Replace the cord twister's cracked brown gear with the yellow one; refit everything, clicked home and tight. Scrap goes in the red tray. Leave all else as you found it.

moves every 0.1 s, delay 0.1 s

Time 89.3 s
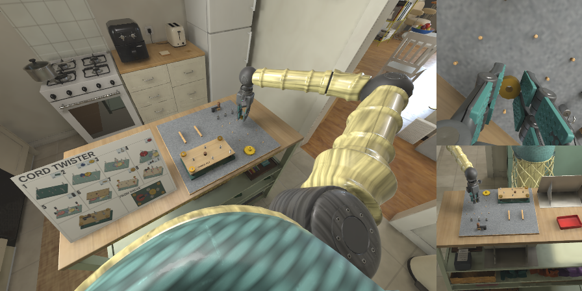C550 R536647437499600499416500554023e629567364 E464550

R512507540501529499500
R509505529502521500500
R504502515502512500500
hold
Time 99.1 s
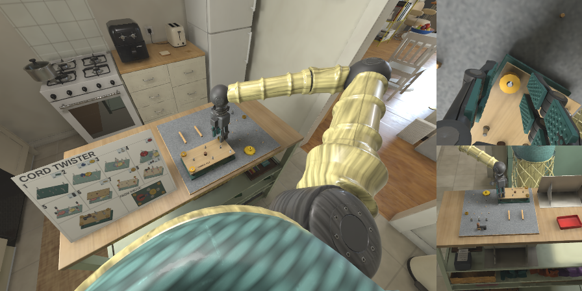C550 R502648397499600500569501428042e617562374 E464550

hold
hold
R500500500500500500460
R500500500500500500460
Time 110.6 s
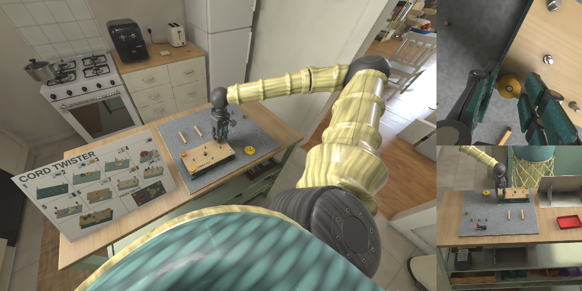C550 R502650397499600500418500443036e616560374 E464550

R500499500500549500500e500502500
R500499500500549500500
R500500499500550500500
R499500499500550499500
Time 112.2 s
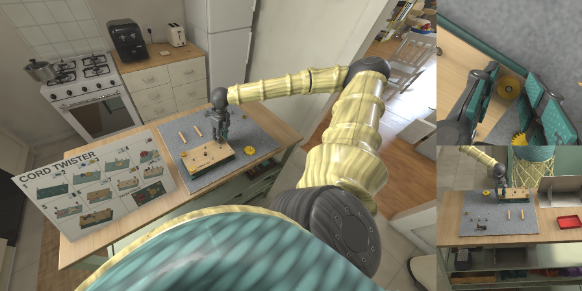C550 R502650397499600500576500565036e616561374 E464550

R500499500500550500500
R500500500500550500500e502502499
R499500499500550500500
R499500499500549500500
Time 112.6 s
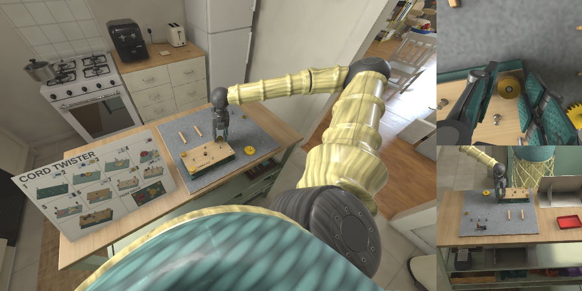C550 R502650397499600500600501495036e617561374 E464550

R500499500500549500500
R500499500500549500500e502502499
R500499499500550500500
R500500499500538499500
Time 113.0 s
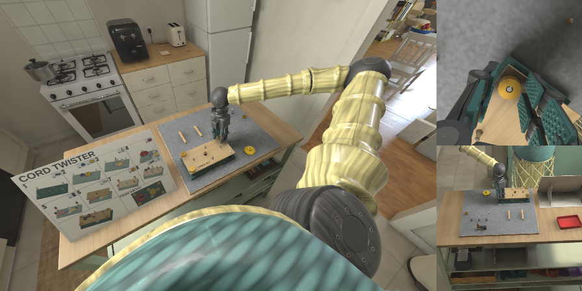C550 R502650397499600500569501428036e617561374 E464550

R499500499500518499500
hold
hold
R500499500
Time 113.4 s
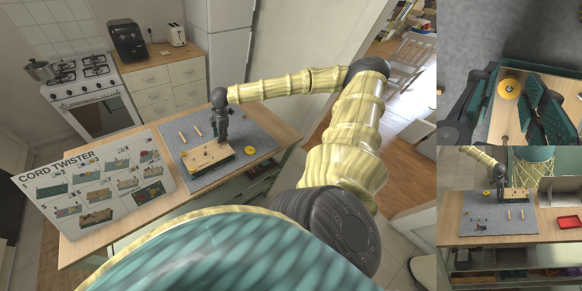C550 R502650396500600500540500408036e616561374 E464550

hold
hold
R500500500
hold
hold
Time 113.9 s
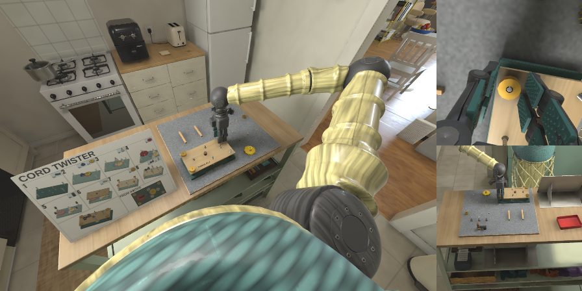C550 R502650397499600500540500408036e616561374 E464550

hold
R499499500500500500464
hold
hold
R500500500
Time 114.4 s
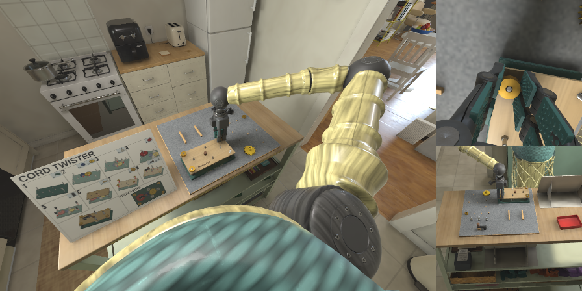C550 R502650397499600500540500409023e616561374 E464550

hold
hold
R500500500500489500500
R500500500500469501500e502503499
R500500500500455501500
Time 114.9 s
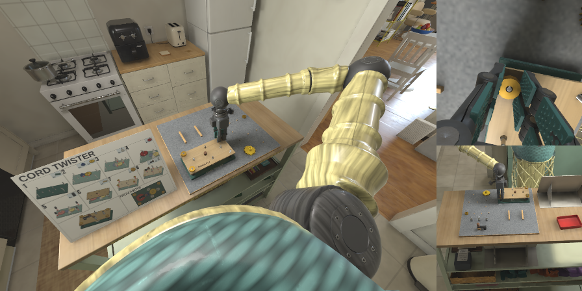C550 R502650397499600500546500411023e616561374 E464550

R500499500500451500500
R500499500501450500500e502501499
R500499500501450500500
R500499500500450500500
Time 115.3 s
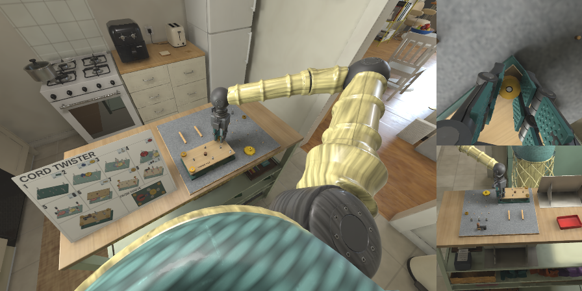C550 R502650397499600500593501464023e617562374 E464550

R500500500500450500500
R500500500500451500500e500502500
R500500500500451500500
R500500500500450500500
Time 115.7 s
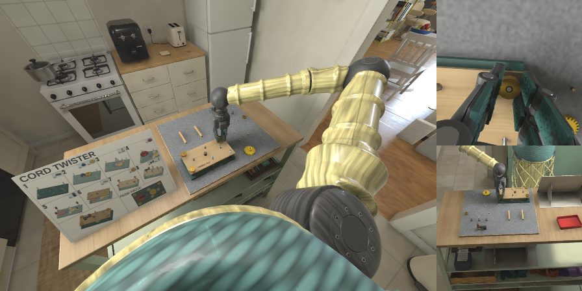C550 R502650397499600500593501538023e617561374 E464550

R500500500500450500500
R500500500500450500500e500502500
R500500500500451500500
R500500500500451500500
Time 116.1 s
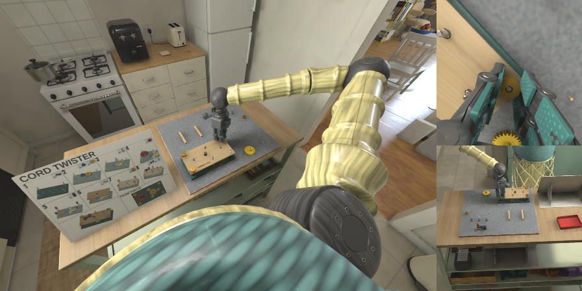C550 R502650397499600500541500591023e616561374 E464550

R500500500499450500500
R500500500499450500500e500501500
R500500500500450500500
R500500500500451500500
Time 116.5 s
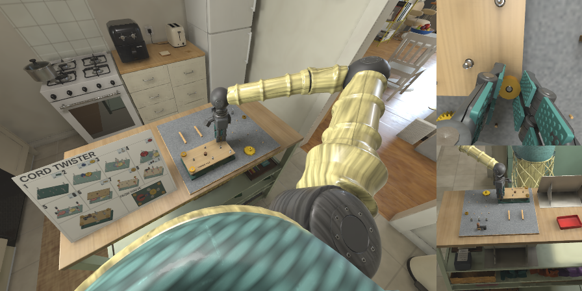C550 R502650397499600500467500594023e616561374 E464550

R500500500500450500500
R500500500500450500500e500502500
R500500500500451500500
R500500500500451500500
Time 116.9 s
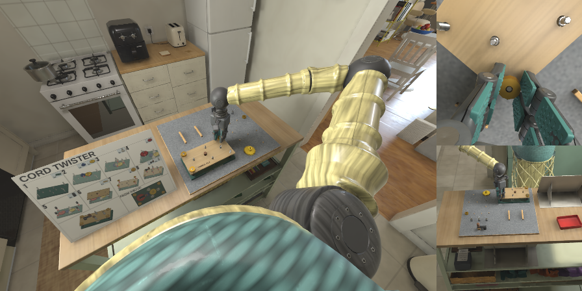C550 R502650397500600501411499546023e616561374 E464550

R500500500500450500500
R500500500500450500500e502502499
R500500500500451500500
R500500500500450500500
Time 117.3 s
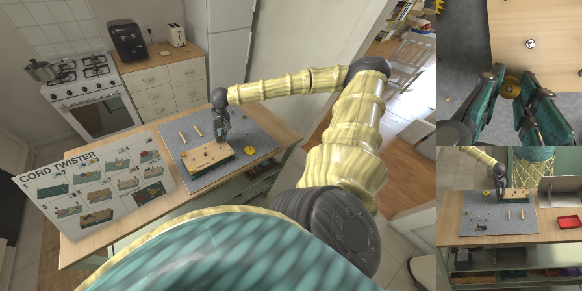C550 R502650397499600501404499472023e616561374 E464550

R500500500500453500500
R500500500500469500500
R500500500500489500513
hold
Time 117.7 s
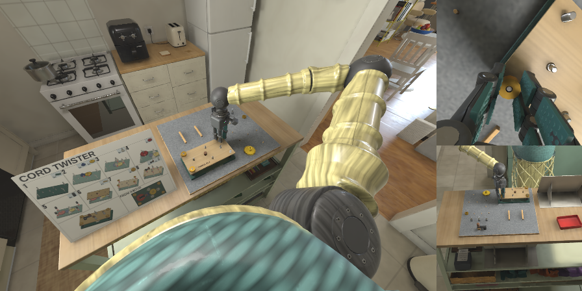C550 R502650397499600501439500420023e616560374 E464550

hold
hold
R499499500500502500500
R499499500500519500500e501503500
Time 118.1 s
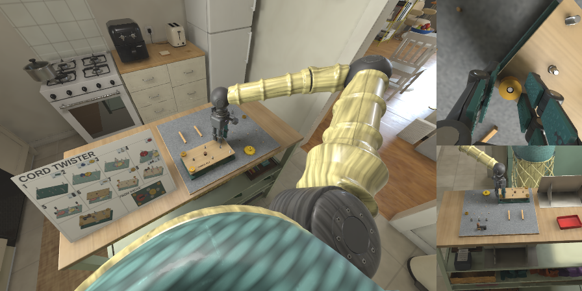C550 R502650397499600501441500420036e616560374 E464550

R500499499500538500500
R500500499500547499500
R499500499500550499500e500501501
R499500499500550500500
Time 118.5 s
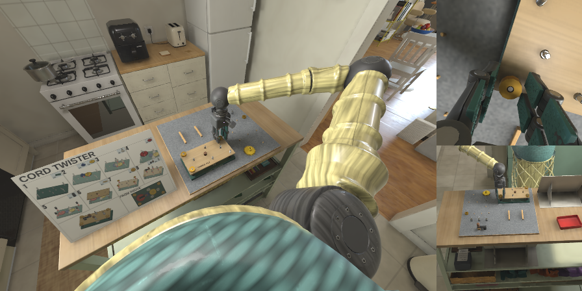C550 R502650397499600501410500456036e616560374 E464550

R500500500500549500500
R500499500500549500500
R500499499500549500500e502502499
R499499499500550500500
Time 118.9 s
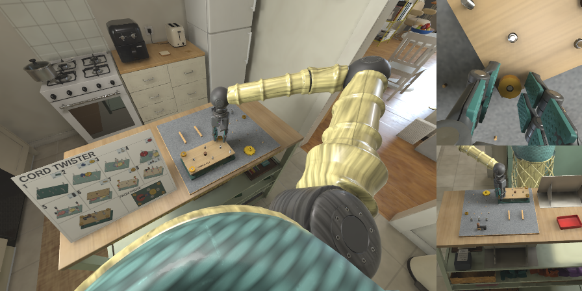C550 R502650397499600500405499530036e616560374 E464550

R500500499500550500500
R499500500500549499500
R499500500500549499500e499502501
R499499499500550500500
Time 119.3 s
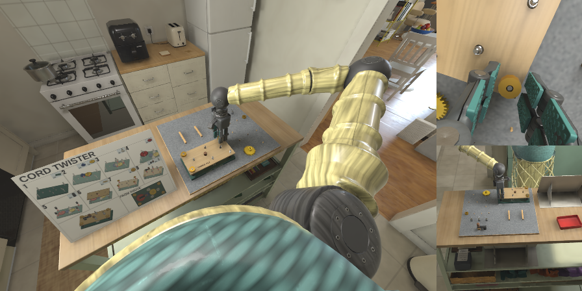C550 R502650397499600500452500588036e616560374 E464550

R500499499500550500500
R500499500500549500500
R499500500500550500500e500502500
R499500499500549500500
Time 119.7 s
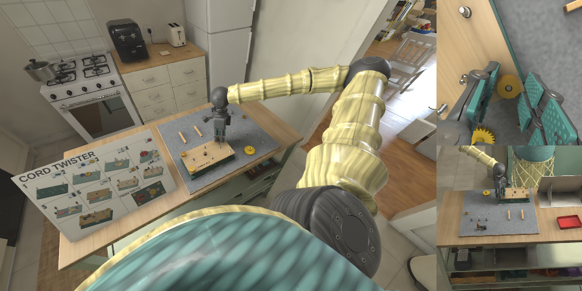C550 R502650397499600500525500597036e616561374 E464550

R500500499500549499500
R500500499500550499500e501502500
R499499500500550500500
R500499500500549500500
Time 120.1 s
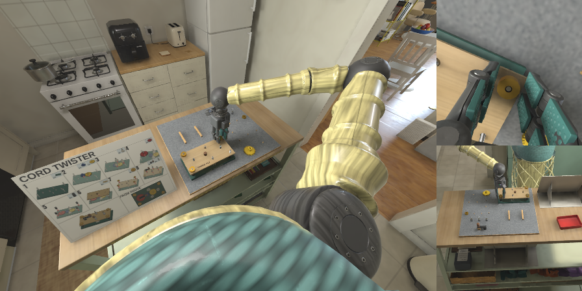C550 R502650397499600500585501553036e616561374 E464550

R500499499500549500500
R500500499500549500500
R499500499500549500500e500502500
R499500500500550500500
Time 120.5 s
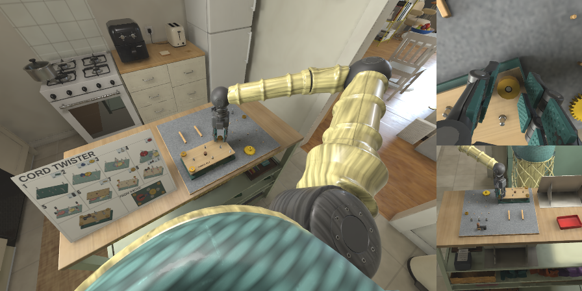C550 R502650397499600500598501480036e617561374 E464550

R500500500500550499500
R500499499500549499500e501502500
R499499499500542500500
R500500499500522500500
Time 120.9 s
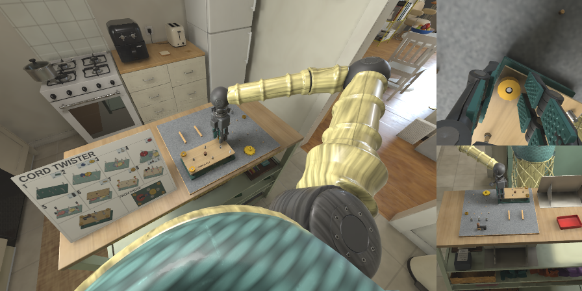C550 R502650397499600500557501418036e617562374 E464550

R500500500500506500500
hold
hold
hold
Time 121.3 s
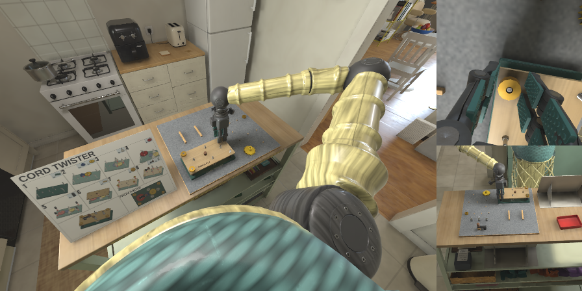C550 R502650397499600500540500408036e617562374 E464550

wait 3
R500499498501500500464
hold
R499500499500500500500
hold
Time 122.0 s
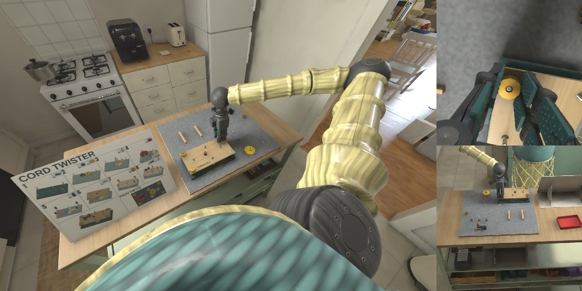C550 R502650397499600501540501408024e617562374 E464550

R500500499500492500500
R500500499500473500500
R500500499500457500500
R500500499500451500500e500501500
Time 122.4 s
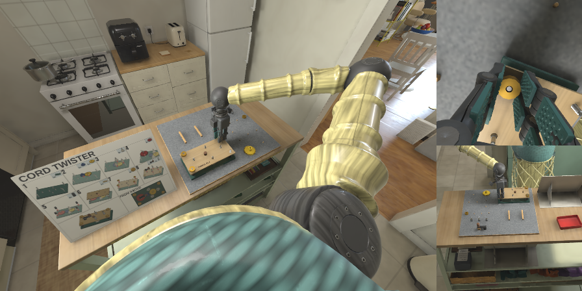C550 R502650397499600501564501423023e617561374 E464550

R500500499500450500500
R500500499500450500500
R500500499500451500500
R500500499500451500500e500502500
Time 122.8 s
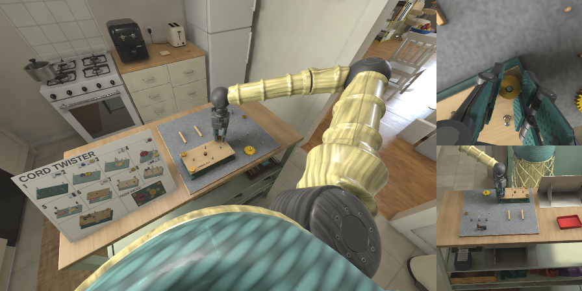C550 R502650397499600500599501488023e617561374 E464550

R500500499500450500500
R500500499500450500500
R500500499500450500500
R500500499500451500500e500502500
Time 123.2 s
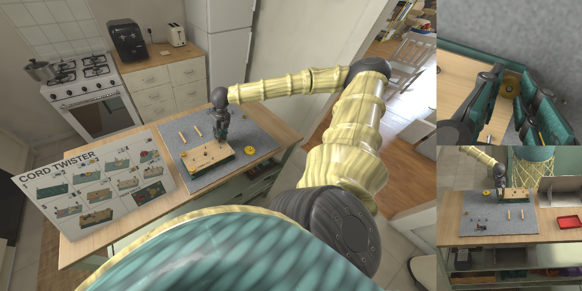C550 R502650397499600500580501560023e617561374 E464550

R500500499500451500500
R500500499500450500500
R500500499500450500500
R500500499500451500500e500501500
